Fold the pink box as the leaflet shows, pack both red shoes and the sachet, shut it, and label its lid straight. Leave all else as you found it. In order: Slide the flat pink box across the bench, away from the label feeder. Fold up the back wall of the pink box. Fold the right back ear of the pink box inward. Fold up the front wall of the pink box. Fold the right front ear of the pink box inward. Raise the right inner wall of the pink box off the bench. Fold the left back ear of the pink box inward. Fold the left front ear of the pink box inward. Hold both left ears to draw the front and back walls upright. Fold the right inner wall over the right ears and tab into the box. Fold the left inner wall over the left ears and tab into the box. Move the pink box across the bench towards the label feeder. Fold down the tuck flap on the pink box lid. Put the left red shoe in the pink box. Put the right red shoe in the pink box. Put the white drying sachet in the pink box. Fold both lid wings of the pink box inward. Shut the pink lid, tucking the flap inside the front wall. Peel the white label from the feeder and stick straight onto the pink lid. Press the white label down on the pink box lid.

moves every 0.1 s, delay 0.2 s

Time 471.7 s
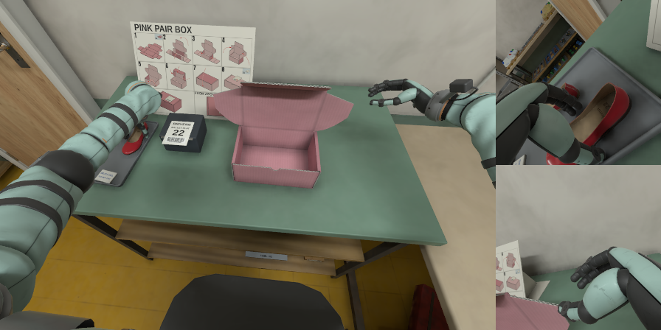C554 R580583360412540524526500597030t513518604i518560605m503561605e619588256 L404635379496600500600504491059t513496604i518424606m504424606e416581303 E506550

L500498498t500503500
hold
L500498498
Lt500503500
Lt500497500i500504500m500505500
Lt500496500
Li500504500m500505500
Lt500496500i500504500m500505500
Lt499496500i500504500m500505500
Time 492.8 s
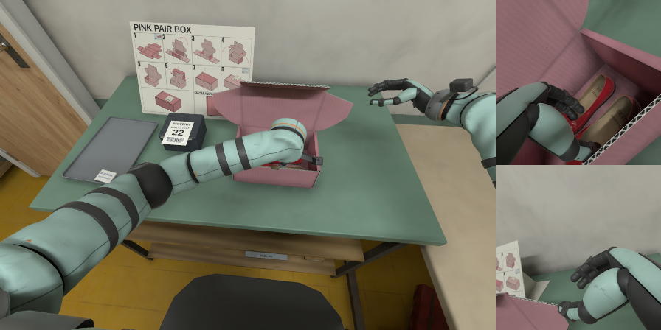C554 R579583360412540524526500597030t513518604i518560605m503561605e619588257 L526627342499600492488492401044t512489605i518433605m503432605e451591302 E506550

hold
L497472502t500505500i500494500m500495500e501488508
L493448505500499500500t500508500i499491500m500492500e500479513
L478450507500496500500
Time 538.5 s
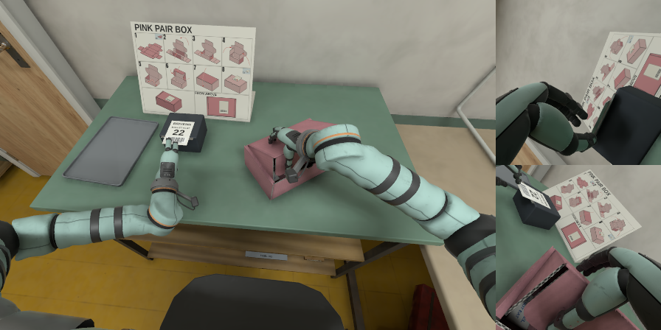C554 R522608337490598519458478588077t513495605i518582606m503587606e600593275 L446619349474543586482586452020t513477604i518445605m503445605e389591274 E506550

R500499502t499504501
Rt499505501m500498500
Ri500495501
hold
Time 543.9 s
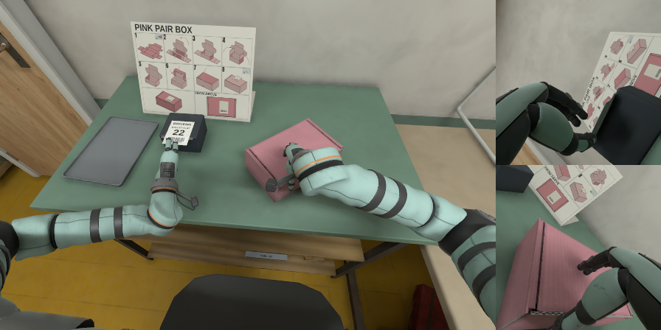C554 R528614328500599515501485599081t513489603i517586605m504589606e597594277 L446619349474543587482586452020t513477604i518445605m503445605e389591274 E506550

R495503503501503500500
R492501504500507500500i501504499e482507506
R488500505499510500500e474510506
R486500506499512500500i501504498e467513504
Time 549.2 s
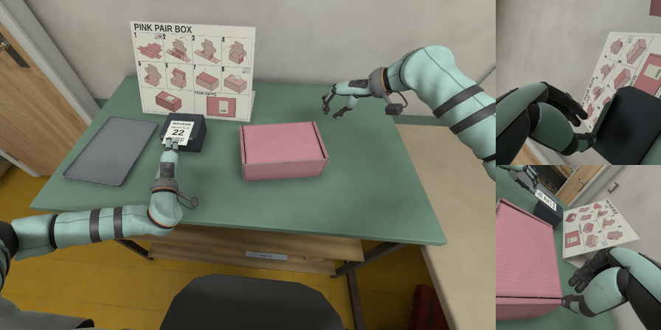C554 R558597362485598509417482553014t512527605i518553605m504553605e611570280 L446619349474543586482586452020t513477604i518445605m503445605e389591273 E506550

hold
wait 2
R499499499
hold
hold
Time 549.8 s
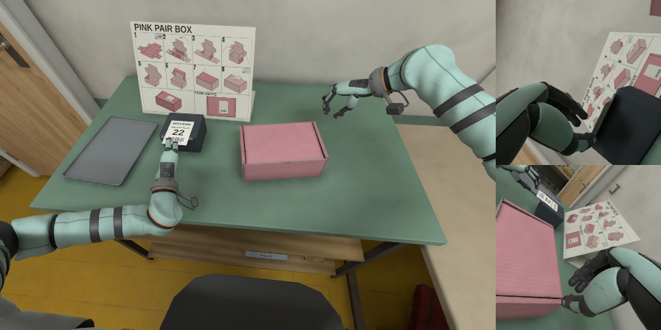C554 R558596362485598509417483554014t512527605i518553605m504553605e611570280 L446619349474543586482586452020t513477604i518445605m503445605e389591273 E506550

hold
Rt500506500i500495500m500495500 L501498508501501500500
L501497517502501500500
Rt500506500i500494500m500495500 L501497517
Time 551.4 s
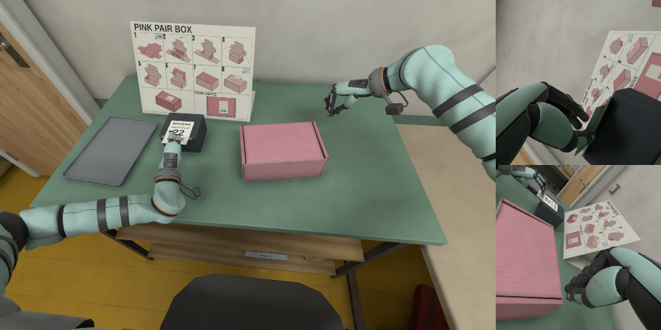C554 R558597362485598509417483554000t511537604i518542605m504543605e611570280 L447618357475542587482587454009t513472604i518450605m503450606e391591277 E506550

Lt500496500i500505500m500506500
Lt500496500i500505500
Rt501503499 L500498499t500495500i500504500
L499495496i499502499
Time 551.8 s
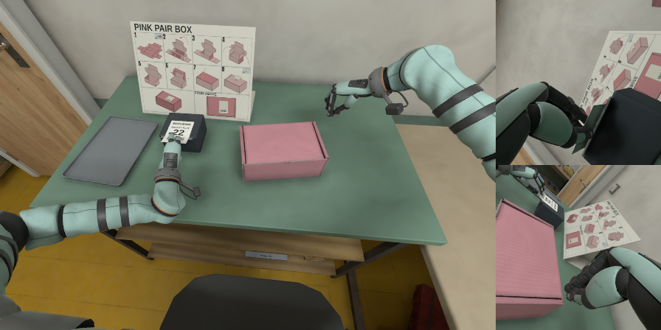C554 R558597362485598509417483554000t511537604i518542605m504543605e611570280 L447618357475542587482587454000t513468605i518454606m503456606e391591277 E506550

L499491492t502483492i498513494m501506496
R499498499i500499500 L499488488501500500500t504469482i497523487m501512493e494494498
Rt501502499 L499485486503500499500t506462472i498526482m501515490
L498480487506500499500t505465477i498522486m501513492
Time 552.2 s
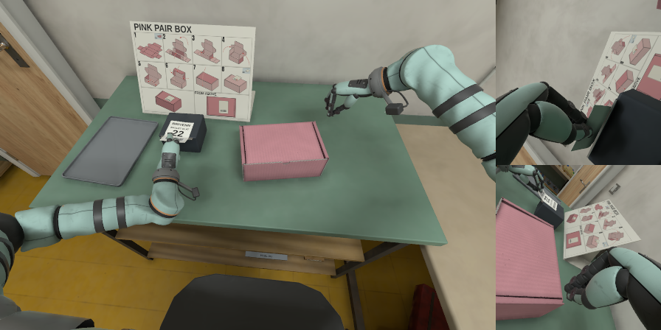C555 R558597362485598509417483554000t511537604i518542605m504543605e611570280 L447616354475542587482587454000t513467605i517458605m504458605e390590276 E506550

Rt501502499 L498476488508500499500t504472485i498518490m501511494
Rm500499499 L499471489510500499500t504473484i498519489
L499466489511500499500t504469481i498522487m502513492e495494498
L499458487508500500500t505466477i497524485m502514491e491486500
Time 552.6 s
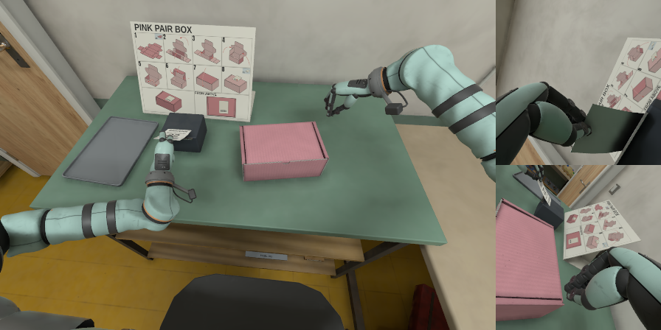C554 R558597362485598509417483554000t511537603i519542605m503543605e611570281 L446607349476534591483591462000t513465604i518458605m502458605e387588274 E506550

Ri500499500m500499500 L499456486t506465476i497525484e489482500
L499472490501500500500
Lt505465476m501515490
Lt504468479i497523486m501514491
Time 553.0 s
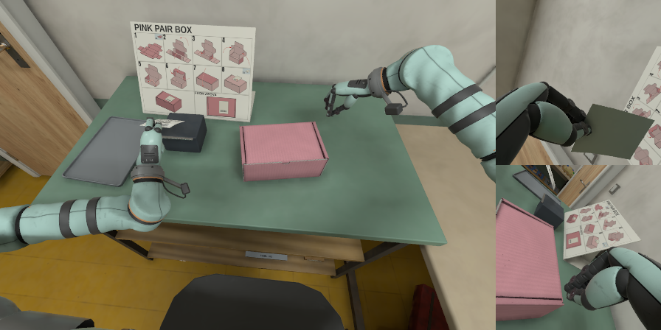C554 R558597362485598509417483554000t511537603i519542606m503543605e611570281 L446590344476526594484594470000t513464603i518458605m504458605e383583273 E506550

L500499500t503474485i498519489m500512493
L505499500t503475486i498518490m501511493
R498499499t500502499 L522499500500498500500
R497500499 L539500501500497500500
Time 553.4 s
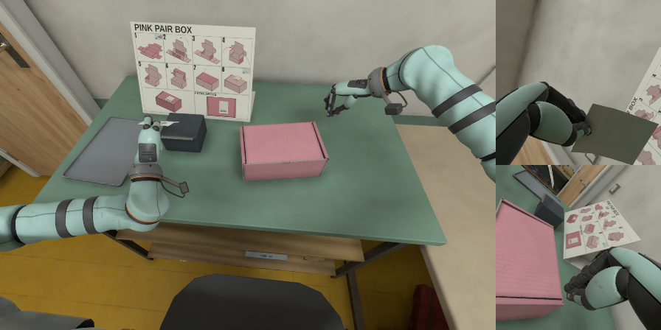C554 R558597362485598509417483554000t511537603i519542605m503543605e611570281 L446589344476526594484594470000t513465603i518458605m504458605e383582273 E506550

R497501499 L547500502500497500500e543532524
R496501499 L548500501500496500500t503471483i498520488m501512493e546528523
R496500500m500498499 L547500501500496500500t504468480i498523486m501513492e548524519
R495499499 L547500501500497500500t505465476i497525484m501515491e549520516
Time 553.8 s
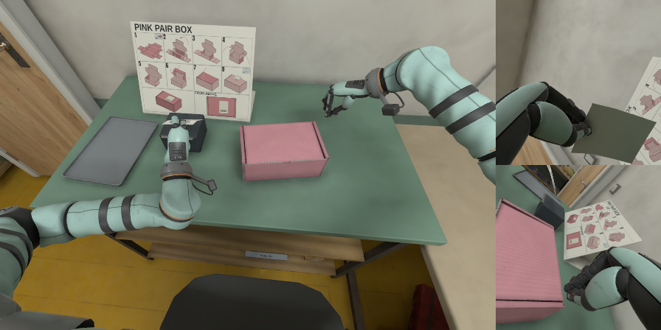C554 R556597362485599509417483554000t511537603i519541605m503543605e610570281 L463590345472526592486594469000t513465603i517458605m503458605e396593280 E506550

R495500499 L547501501500497500500e550517514
R495501499 L546501501500497500500e551513511
R495500499 L546500501500497500500m501515490e550509508
R495500499 L546500501500497500500e551506506
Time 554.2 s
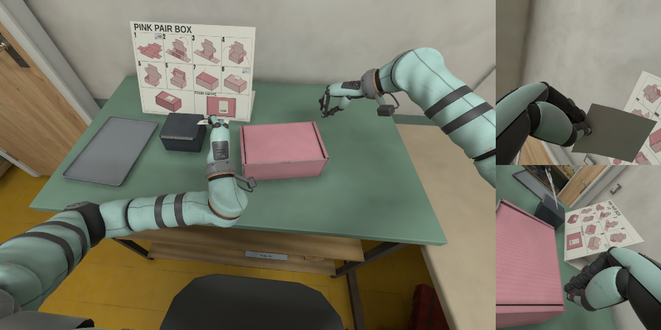C554 R554598362485598509417483554000t511536603i519541605m503542605e609571282 L483591346466526590487594469000t513464603i518458605m504458605e418603287 E506550

R495500500 L546501501500497500500e551503503
R495500500 L545501501500498500500e550499501
R495500499 L545502502499498500500e549496499
R494501499 L544505503e549494497
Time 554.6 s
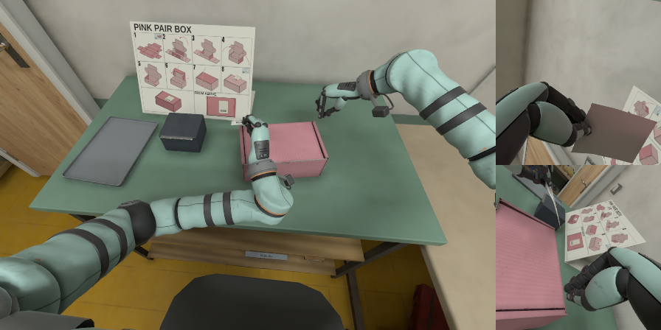C554 R552599363485598509417483554000t511536603i519541605m503542605e608571282 L504592346461525588489594468000t513464603i518458605m503458605e442606289 E506550

R494500499 L543509503500500499500e547488498
R495500499i501500500 L540513503e543482501
R495500499 L529518503e534484500
R494500500 L517521502e523489498
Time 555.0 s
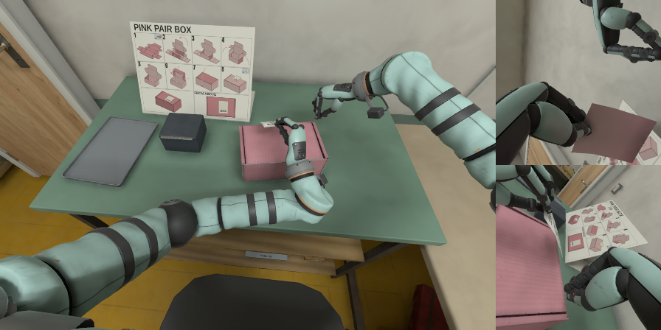C554 R550600363485598509417483554000t511536603i519541605m503542605e607572283 L524595348459525587490594468000t513464603i518458605m503458605e464603288 E506550

L506518499e513494497
L500514497t504466477e506499497
L498512495t503468480i497522486e503501497
Ri499500500 L499511494t502475486i498518490m501512492e503502497
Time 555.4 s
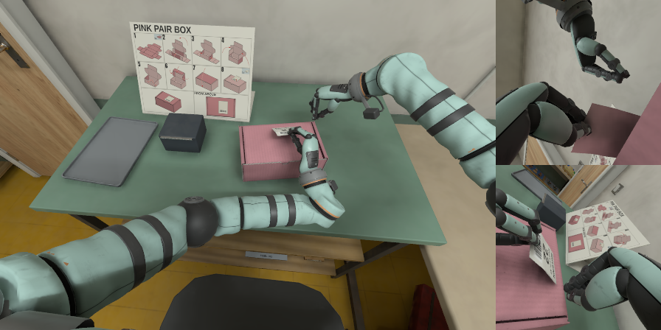C554 R549600363485598509417483554000t511536603i520541605m503542605e606572283 L531604348459525588490594468000t513464603i518458605m503458605e475599287 E506550

L499510495t501475487i498517491m501512493e504501496
L499509495e504501496
L499505496m501511493e503500498
hold
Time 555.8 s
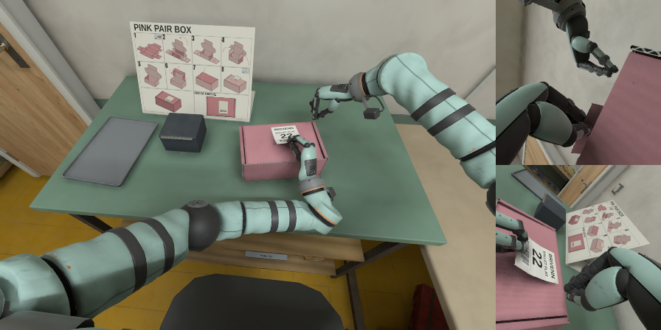C554 R549600363485598509417483554000t511536603i519541605m503542605e606572283 L531610346459525588490594468000t513465603i517458605m503459605e476599285 E506550

hold
hold
hold
hold
R498498498 L498498499
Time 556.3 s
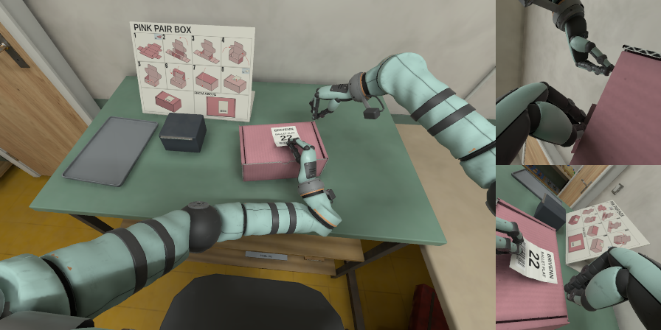C554 R549600363485598509417483554000t511536603i519542605m503542605e606572283 L531611346459526588490594468000t513465604i517458605m503459605e476599284 E506550

hold
hold
R496500498
R483506495 L500498496500502500500
R468512491 L501498493500503500500
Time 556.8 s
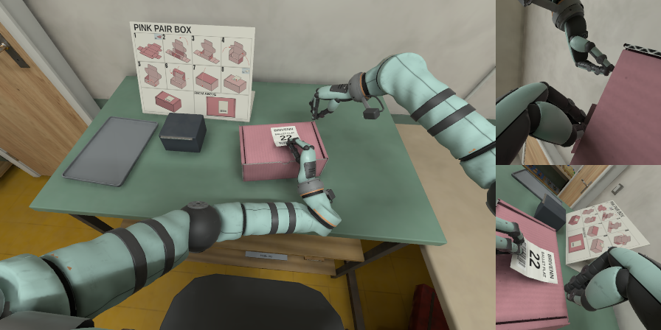C554 R548600363485598509417483554000t511536603i519542605m503542605e606572283 L531611346459526588490594468000t513465604i517458605m503459605e476600285 E506550

R461516490 L500499494500502500500
R463518490
R475517493
R487516496
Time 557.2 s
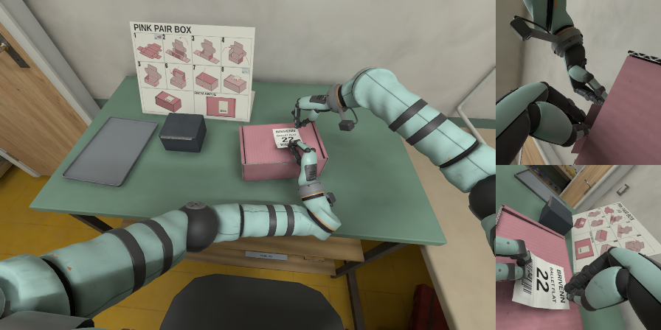C554 R535607360485599509417483554000t511536603i519542605m503542605e602576285 L532611344462526589489594468000t513465604i517458605m503459605e475600285 E506550

R495512498
R497507499
R498506499
R499506499t501509497i499495498m500497499
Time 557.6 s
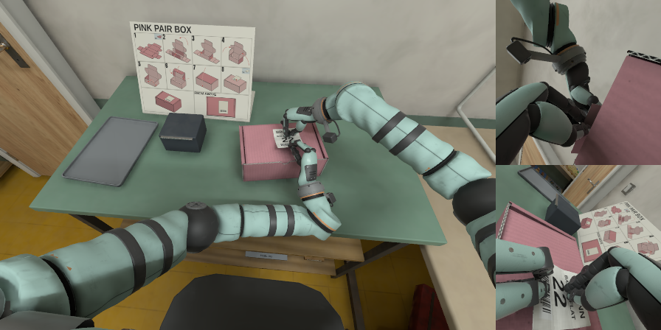C554 R530614359485598509417483554000t511537603i519542605m503542605e599580285 L532611344462526589489594468000t513465604i517458605m503459605e475600285 E506550

R500506499t504523488i498484492m501491495
Rt507535476i497475484m501486492 Lt502471483i498519489m501513491
Rt507535475i497475483m502486491 Lt503468480i498522487m502514490
R501505499500500499500i498476484 Lt504465477i497524485m501516489
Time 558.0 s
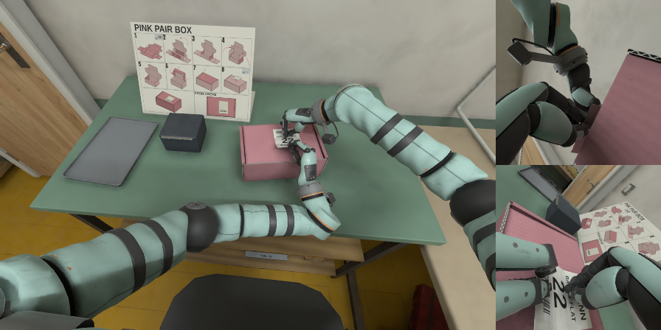C554 R530614359484598509417482554000t510541602i517540605m503542605e599581285 L532611344462526589489594468000t513465604i517458605m503458605e475600285 E506550

Lm501516489
Rt508532476m502487492 Lt503473485i498518490m501513493
Rt508531477i497477485m502487492 Lt500490496i499506497m500505498
Rt507529479 Lt500501500i500499500m499500500
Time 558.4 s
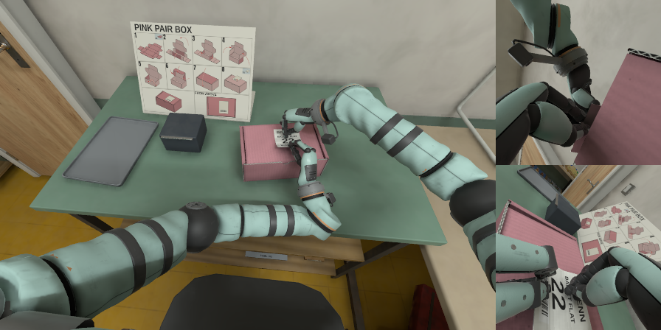C554 R530614359485598510418482554000t511546600i517538604m503542604e599581285 L532611344462526589489594468000t512465603i518458605m504458605e475600285 E506550

Rt506522485i498482488m502489494 Lt500501500i500499500m500499499
Rt504513493i499488492m501492496 Lt500502500i500498500m500498499
Rt502506498i500493495m501495498 Lt500502500i500498500m500498499
Rt501500501i501498497m501497499 Lt500506500i500494500m500493500
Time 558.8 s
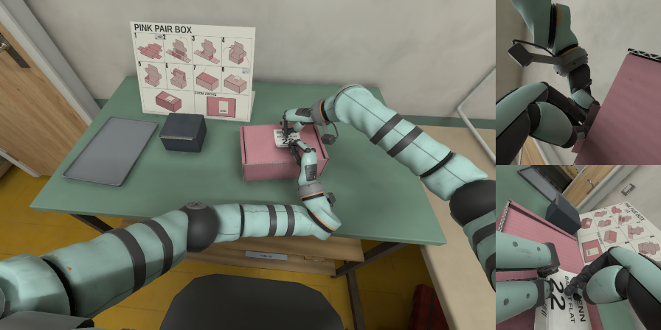C554 R530614359485598510417482553000t511548600i517537603m502542604e599581285 L532611344462526589489594468000t512467604i518456605m503456605e475600285 E506550

Rt501494504i504503501m502500501 Lt500509500i500493500m500492500
Rt501493504m501499501 Lt500509500i500494500
Rt499493503i502502502 Lt500508500i500496500
Rt497490503i501503502m500500501 Lt500505501
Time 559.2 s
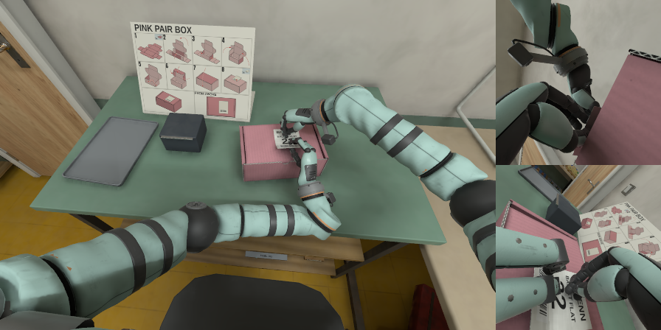C554 R530614359485598510417482553000t512547602i519539603m503542605e599581285 L532611344462526589489594468011t513473604i518450605m503449605e475600285 E506550

Rt497490503i501503501 L499498497t499505501e499498503
L500497494e499498504
Ri501502501 L500497490t498503501e499500501
L500496486t498501500e499501499
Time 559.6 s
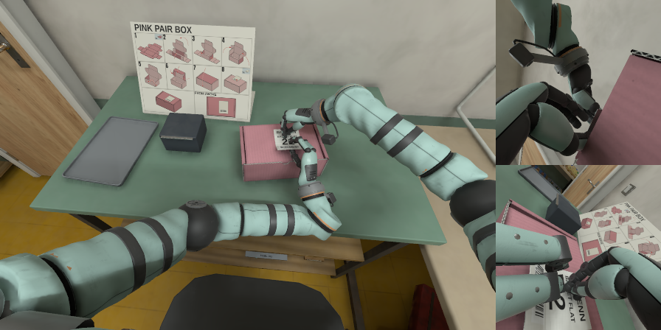C554 R530614359485598510417482553000t512545603i520541604m503541604e599581285 L532610343462526589489594468018t514478605i518448605m503447605e475599286 E506550

L501496484
Rt498492502i500501501 L502497483t497497499
Ri499501501 L502496480t497495499
Rt499492502 L498494478t496494499
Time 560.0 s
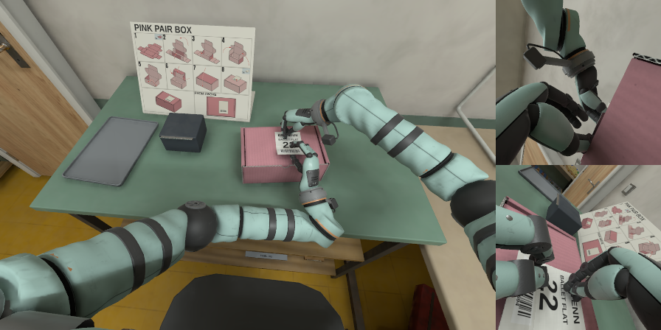C554 R530614359485598510417482553000t512544603i521541604m503539603e599581285 L532610339462526589489594468021t515482605i518448605m503447605e474600286 E506550

L481489481t497494499
R500504500t502516491i497487494m501495498 L463485490t500496500
R500495500t503517490i497485493m501494497 L453485499t501498500
R500487500499502499500t503517490i498485492 L451487504
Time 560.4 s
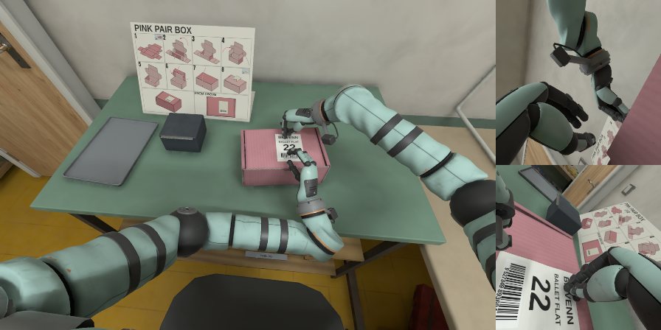C554 R530614359485598510417482553000t512544603i520541605m503540604e598581286 L527606332462526589489594468016t511476604i518448605m503447605e469604285 E506550

R499488497498513498500t504513492i500486493m501494497 L451488506
R499494492496524496500t504513493 L451488507e453494511
R499497490496528495500t504514492i499486493 L451488507t501500500e453490511
R498499491496527496500t505516491i499485493m501494497 L455489507
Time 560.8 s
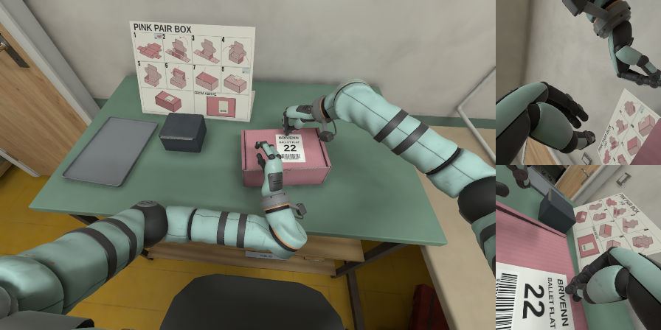C555 R530611357489599509425486565000t511546601i517540604m503540604e600578284 L506601333463526589489594467014t512474605i518448605m503447605e448606288 E506550

R498503495497517498500t503511494i499489495m501496498 L472493505
R499506498t502503498i500494498m501498499 L490497502
R500507499t501496501i502499500m501501501
R501506499500500500500
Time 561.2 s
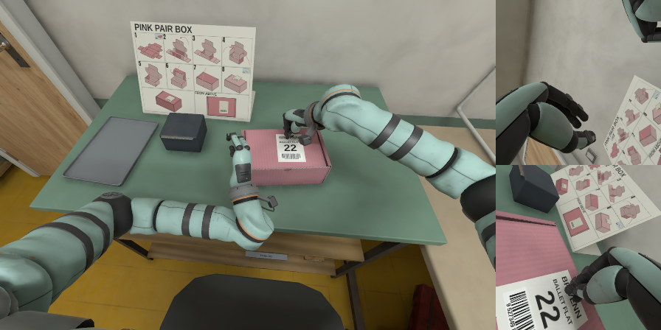C554 R531612355496600506448493585000t511546601i517540605m502539604e601577285 L492598336463526589489594468014t513474604i518448605m503447605e432603292 E506550

R501503499t499493501i501502501m500502501
Rt498494501
R500502499t498495500i501501500
Rt498497500m500502501
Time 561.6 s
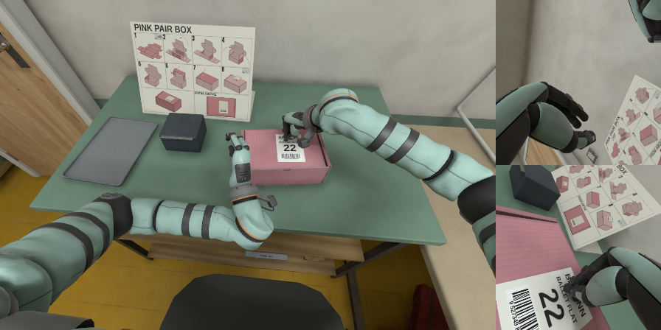C554 R530614355496600506448493585000t512543601i520540605m503539604e600578285 L491598336462526589489594468014t513474604i518448605m503447605e431603292 E506550

Rt497497500m500502501
hold
Ri502502501
L500499499
Rt496497500i502503501
L500499500
Rm499502502
Ri502503501
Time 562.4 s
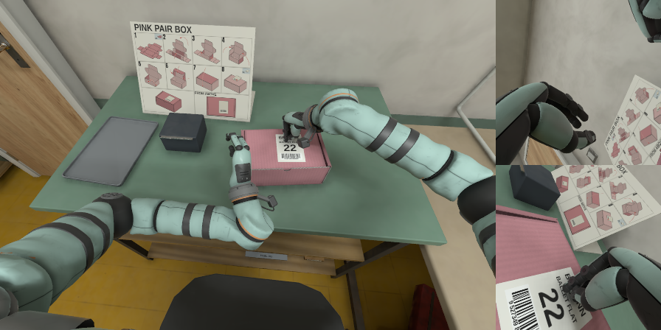C554 R530614355496600506448492585000t512542600i521539605m503539604e600579285 L492598336462526589489594468014t513474604i518448605m503447605e431603292 E506550

Rt495492501i502507502m499507503 Lt500506500i500494500m500494500
Rt495476504i504521504m497522506 Lt500511500i500488500m500488500
Rt494454503i505540503m498542505 Lt500516500i500484500m500484500
Rt494453501i503546500m498544503 Lt500518500i500482500m500482500
Rt501469497i497535496m500540499
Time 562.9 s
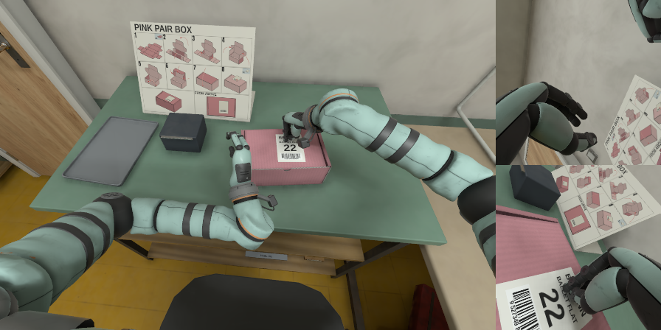C554 R530614355496600506448493585000t511538600i521542605m503541604e600579285 L492598336462526589489594468024t513479605i518442605m503442605e431603292 E506550

Rt502482496i497519495m502531496
Rt502493499i497507498m503527493 Li500498500
Rt501498500i498502499m504518493
Rt502501501m501501499
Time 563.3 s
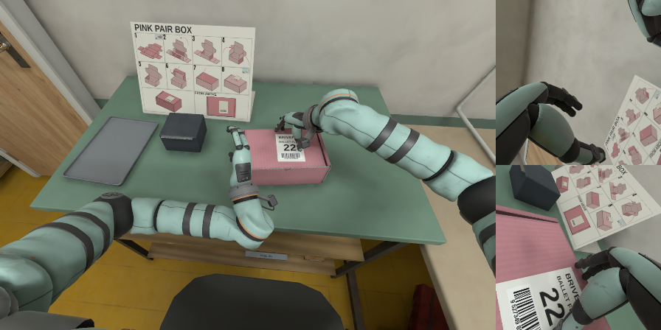C554 R530614356496600507448492585081t508491601i522587605m502585606e600579285 L492598337462526589489594468058t513496605i518425605m503425605e431603292 E506550

Ri498501500m499491504
Rt503502502m498489505
Rt504502501
Rt505503501
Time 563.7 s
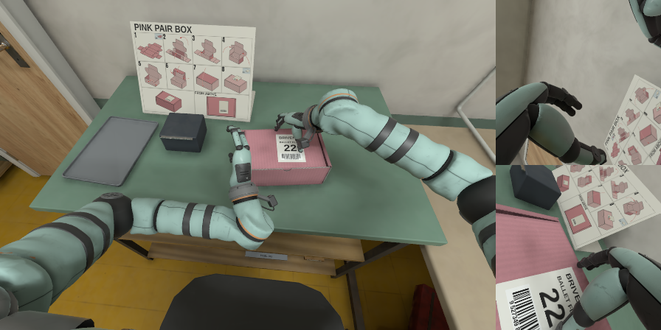C554 R530615355497600506448493585081t508490602i520589604m504594604e600578285 L492598336462526589489594468060t513497605i518424605m503424605e431603292 E506550

Rt507504501m500499500
Rt508506502i499499500
Rt508506502
Rt508507502i499500500
Rt507507502
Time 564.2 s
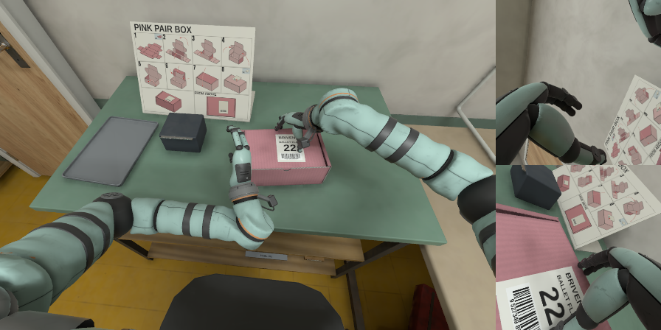C554 R531615355497600506448494585081t511491603i518588605m503589606e600578285 L492598336462526589489594468060t513497605i518424605m503424605e431603292 E506550

Rt507508502
Rt506508502
Rt505509502
Rt504508502
Rt504506501
Rt503505501
Rt503504500
Rt502503500
Rt501502500
Rt501501499
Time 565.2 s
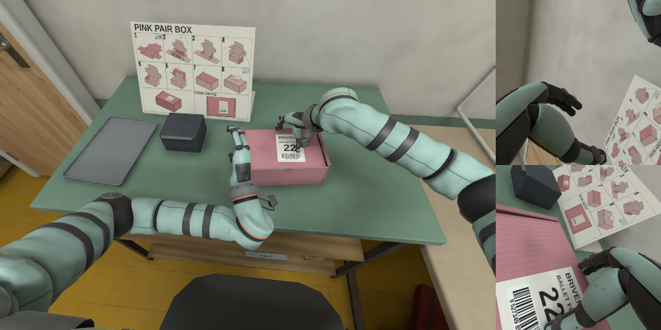C554 R531614355497600505448494585081t515494604i518588604m503589606e600578286 L492598336462526589489594468060t513497605i518424605m503424605e431603292 E506550

hold
Rt501501500
Rt501502501
Rt500503501
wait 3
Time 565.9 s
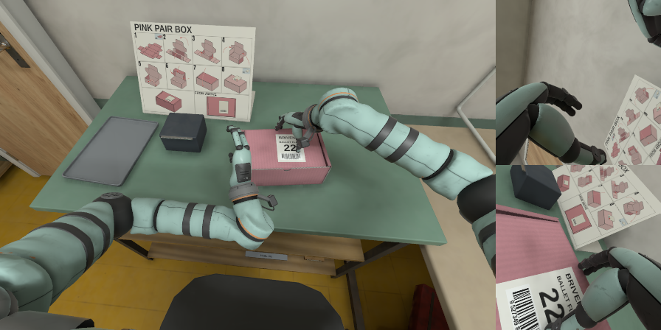C554 R530614355497600505448494585081t514493603i518588604m503589606e600578286 L492598336462526589489594468060t513497605i518424605m503424605e431603292 E506550

Rt500503501
hold
hold
Rt499503501
Rt499503500
Rt499502500
hold
Rt499503501
hold
hold
hold
L500499499
Rt498502500
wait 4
Rt498503500
hold
hold
hold
Rt498503501
